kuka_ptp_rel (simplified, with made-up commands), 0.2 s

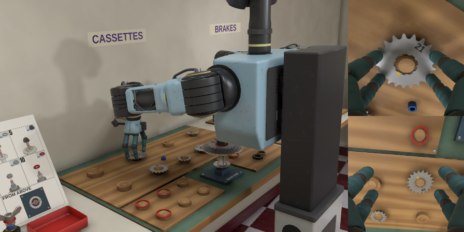R joints 92 76 -87 140 93 -93 -32, 340 -239 151, 0 0 -100, -9 100 0, 84, tips 19 -50 131, 19 50 131, -19 49 131, -19 -50 132. L joints 81 6 -93 54 -96 81 -16, 577 32 31, 0 0 -100, 43 -90 0, 60, tips 19 38 131, 19 -38 131, -19 -38 131, -19 37 131. Torso joints 723. Base. Camera -427 887 530, 66 -71 -27, -74 -67 -4

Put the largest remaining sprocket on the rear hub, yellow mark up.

R: GRIP(83.6)
L: PTP_REL {A1 0.12, A2 0.07, A3 0.05, A4 0.17, A5 0.04, A6 0.13, A7 0.08}
L: GRIP(44.5)
L: SET_thumb({thumb_x 0.1, thumb_y -3.5, thumb_z -1.0})
L: SET_index({index_x 0.0, index_y 8.7, index_z -1.9})
L: SET_middle({middle_x 0.0, middle_y 8.6, middle_z -1.9})
L: SET_ring({ring_x 0.0, ring_y -8.7, ring_z -1.9})
